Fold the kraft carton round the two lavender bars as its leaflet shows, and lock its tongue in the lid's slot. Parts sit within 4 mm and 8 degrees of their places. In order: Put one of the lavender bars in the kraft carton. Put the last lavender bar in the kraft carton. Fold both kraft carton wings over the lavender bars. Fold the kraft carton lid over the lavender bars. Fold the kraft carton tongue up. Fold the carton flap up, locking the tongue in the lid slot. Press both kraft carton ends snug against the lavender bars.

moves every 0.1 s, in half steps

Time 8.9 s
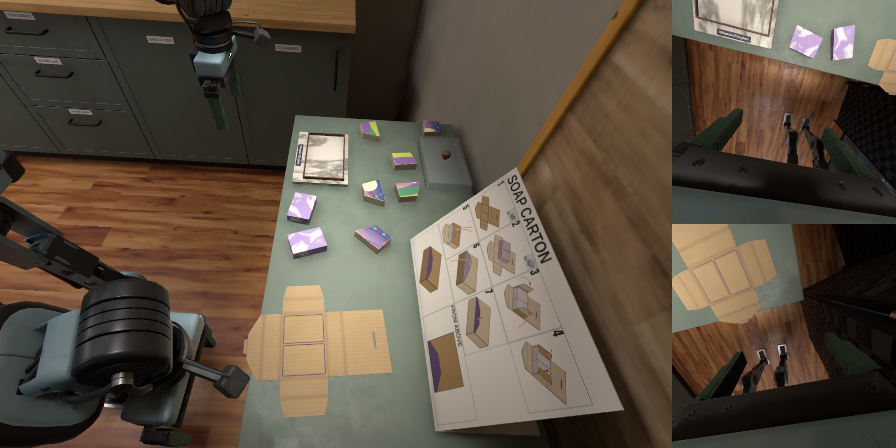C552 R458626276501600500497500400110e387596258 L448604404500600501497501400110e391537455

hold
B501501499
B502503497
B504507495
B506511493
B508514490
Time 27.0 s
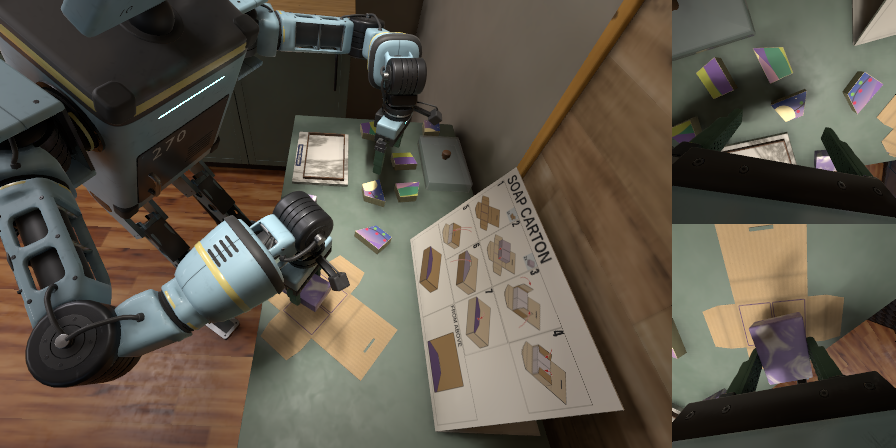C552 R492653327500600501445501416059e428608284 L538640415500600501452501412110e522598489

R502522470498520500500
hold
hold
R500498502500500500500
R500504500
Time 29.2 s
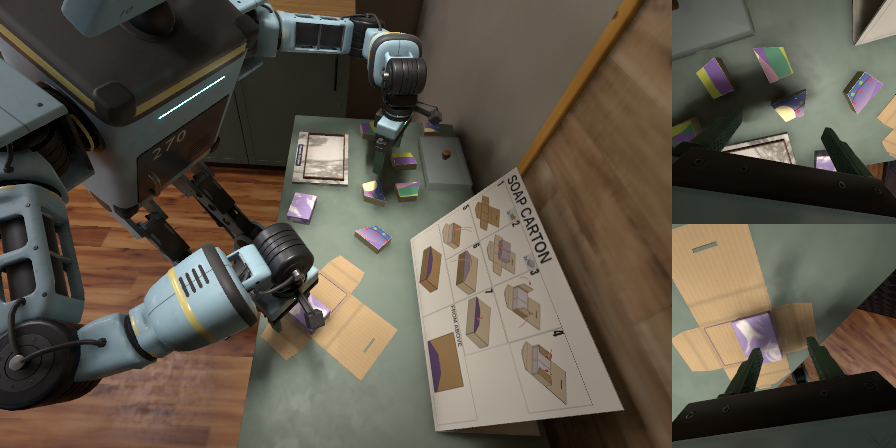C552 R483657314499600499435498424054e416609278 L538640415500600501452501412110e522598489

R437482440496506504460
R439482440498506504460
R441482440498504504500e437474478
R445484447496504504500
R468490468
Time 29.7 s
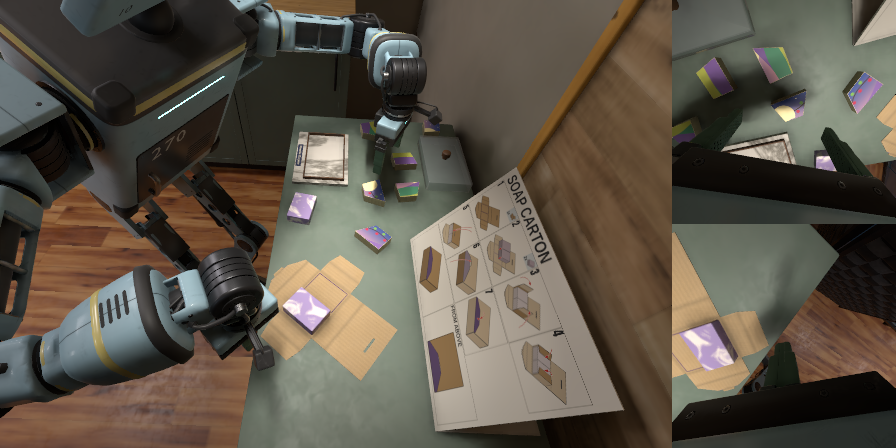C552 R468652299497600496432495427000e398603271 L538640415500600501452501412110e522598489

R491498489500500502500
hold
hold
hold
L498500500498500500500
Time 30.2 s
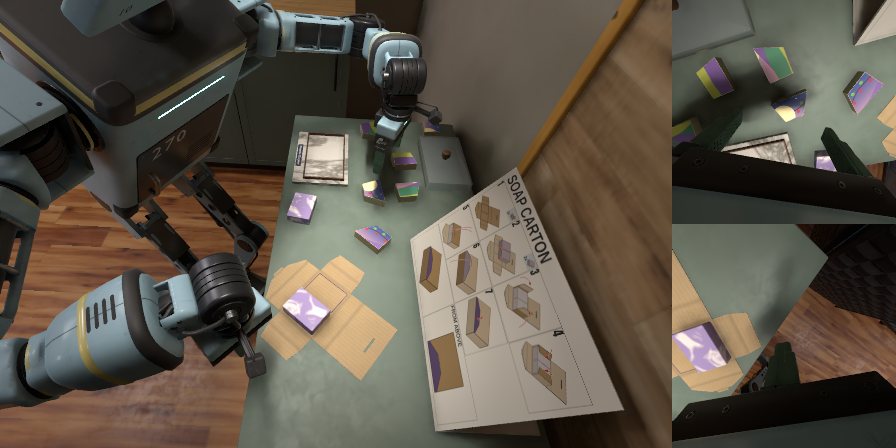C552 R466651297496600495432493427000e397603271 L538640415500600501452501412110e522598489

L496500498498498502500
L494502496496494504500
L490504491494490506500
L484504491494488508500
L481504489491486510500
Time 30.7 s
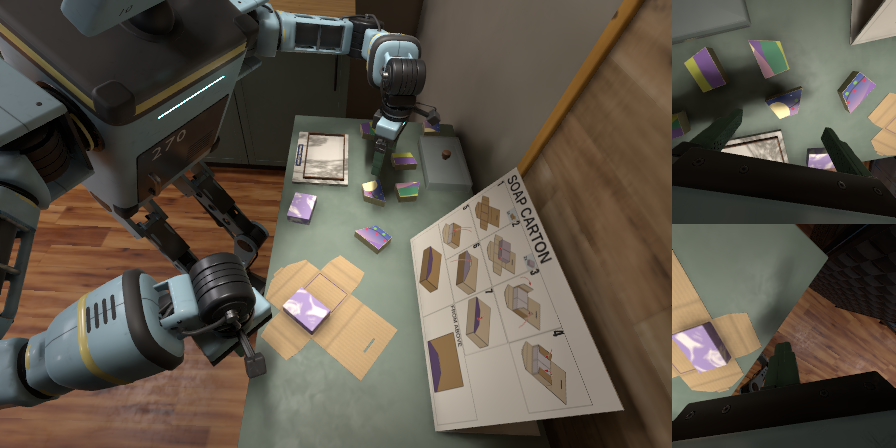C552 R466651297496600495432493427000e397603271 L535641413496600496458495410110e522599490

L479504485489482513500e498498508
L473504482489478517500e497496510
L471502482487474519500e495500512
L467500480487472521500e495500512
L463498476486468525500e495502512
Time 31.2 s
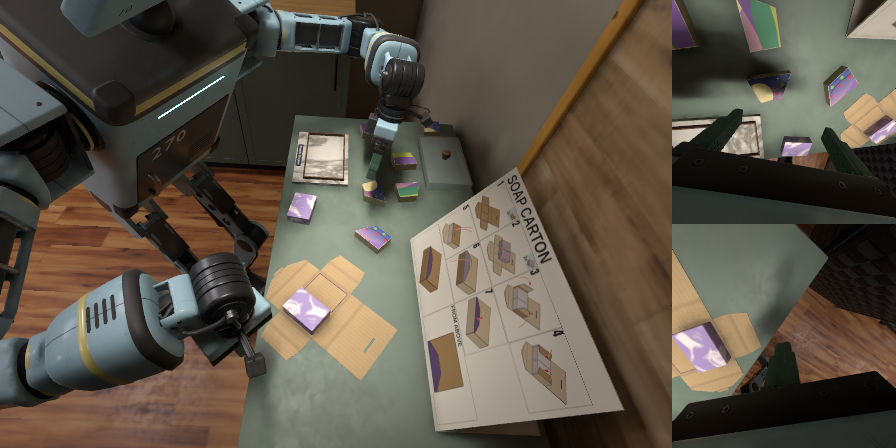C552 R466651297496600495432493427000e397603271 L528642408482597483481480404110e521599492

L461496474486464527500e493504514
L461492474488462531500e493502516
L460486472488460537500e493500516
L458480467488456541500e493502516
L460474466489454545500e493502516
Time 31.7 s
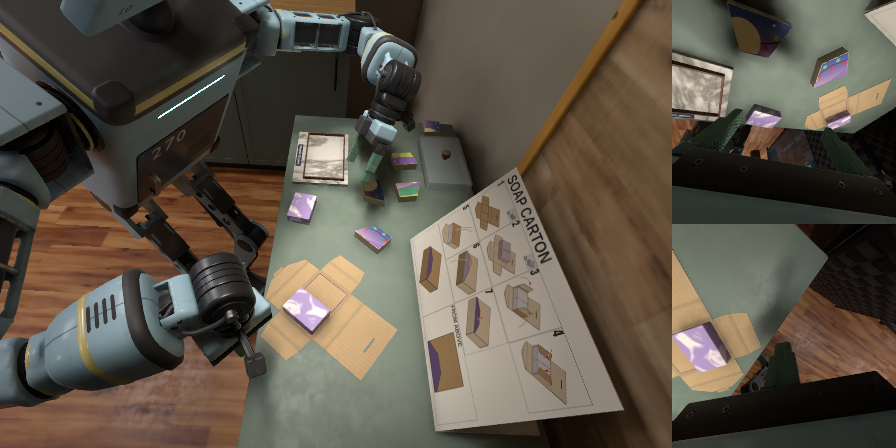C552 R466651297496600495432493427000e397603271 L516639400463585461526470408110e519600496

L460468466493452552500e493502514
L462462464495450556500e491504517
L468458462494448560500e491504516
L474450458496446566500e491504517
L481444457498448572500e493502512
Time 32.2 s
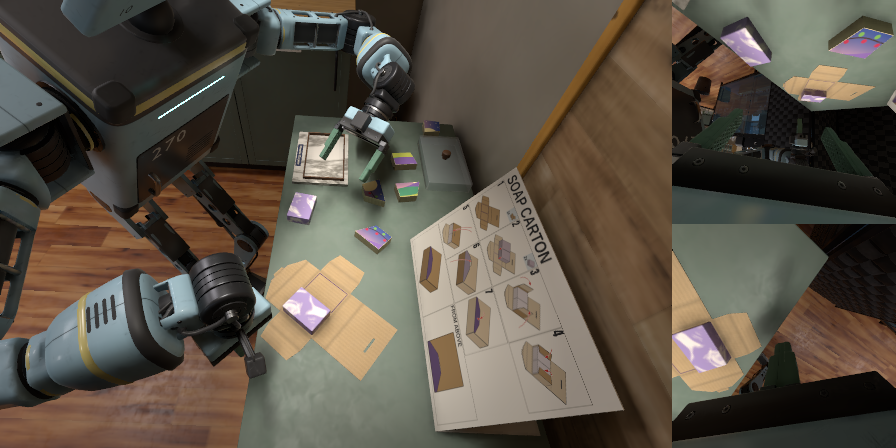C552 R466651297496600495432493427000e397603271 L507628390449557435577496437110e517601500

L486438457499448578500e493502512
L497436456501448582500e496504508
L507434454503450588500e498504504
L515434455502452594500e498506502
L525438457502454598500e500504496
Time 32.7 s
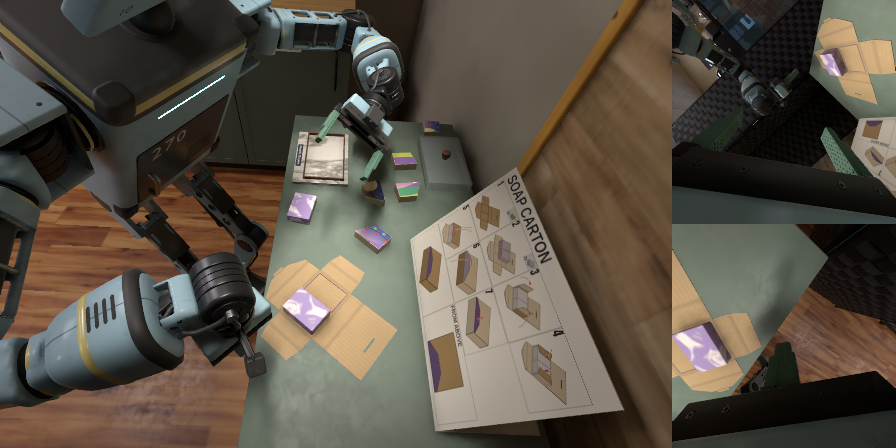C552 R466651297496600495432493427000e397603271 L507610377457518412573564478110e516601502

L534448460504456602500
L540458464506458603500
L546474469506460605500
L550490473506462605500
L547506477508462605500
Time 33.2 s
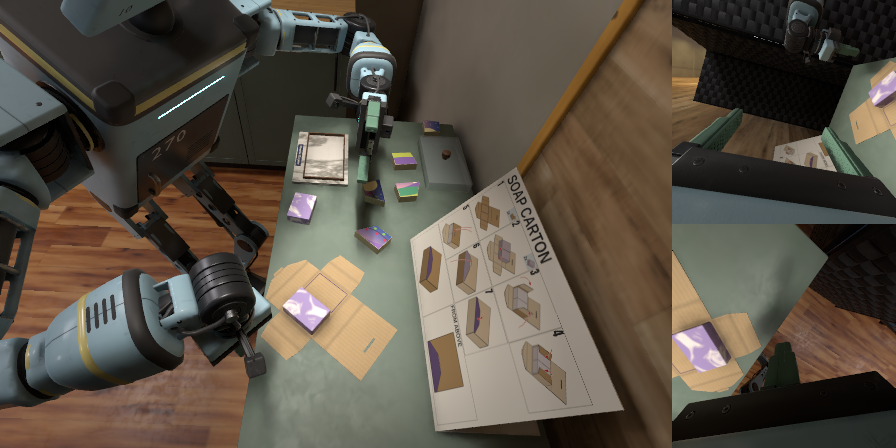C552 R466651297496600495432493427000e397603271 L517600368487497401498600497110e517603499

L543522481510462605500
L537538484510464601500e507508480
L529552488512464599500e509506479
L516562493514464597500e509506477
L502570496517464593500e510506475
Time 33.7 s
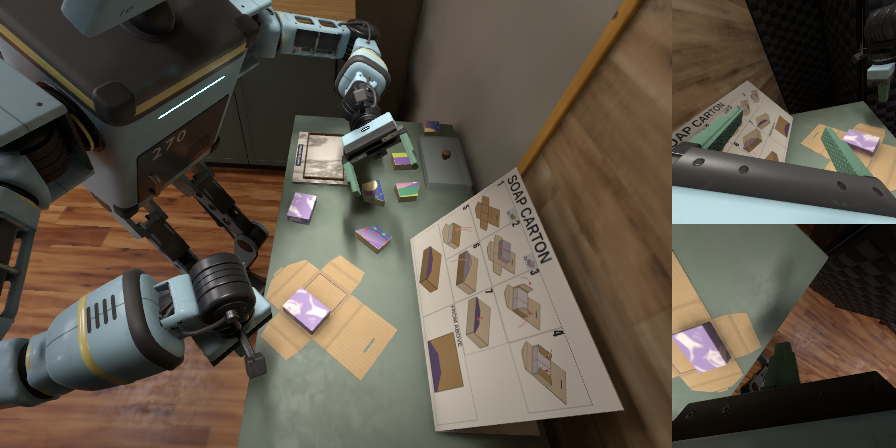C552 R466651297496600495432493427000e397603271 L527612363522516404412546487110e519605494

L490574501519464589500e510506471
L476578505521464583500e510508467
L465578508523464578500e510508463
L455574513526464572500e510504463
L447570519528466564500e510504461
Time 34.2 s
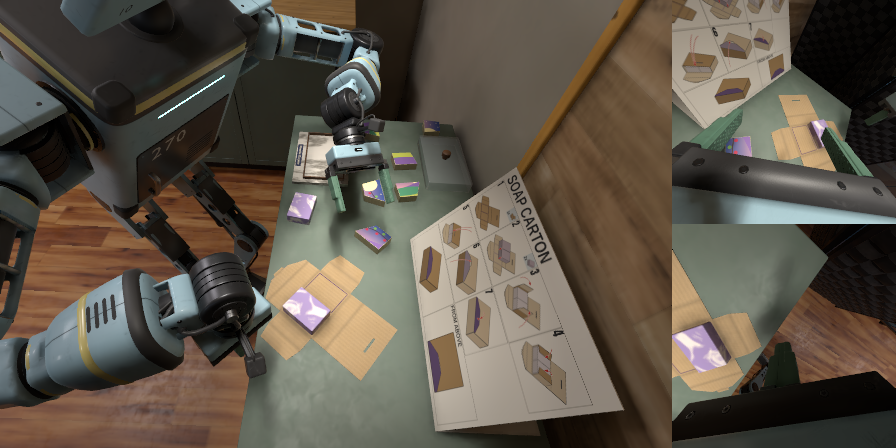C552 R466651297496600495432493427000e397603271 L520633365526555421413478456110e522607484

L442562525531468558500e508504460
L440558531533468552500e508504462
L438550534533468544500e506504460
L438542538536472538500e506504460
L442532541534474532500e504504462
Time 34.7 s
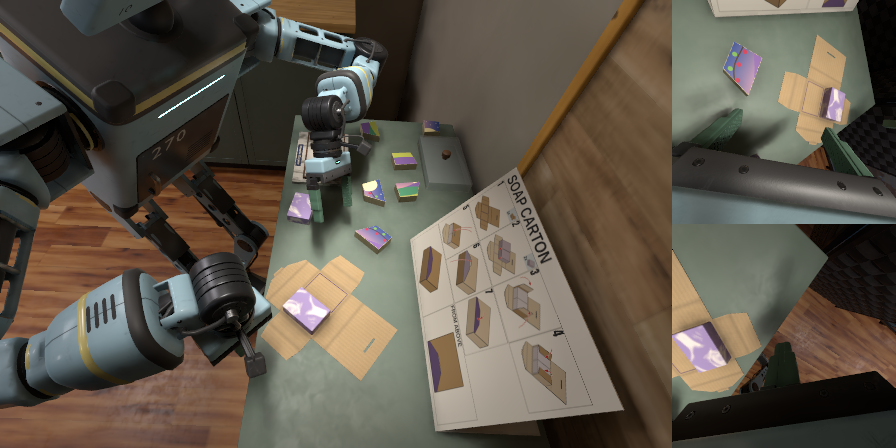C552 R466651297496600495432493427000e397603271 L503648374513585449447463424110e524608474

L447526541533476526500e504504466
L451522543533478522500e502502468
L457516542531480518500
L462510540529484514500
L468508538525486510500
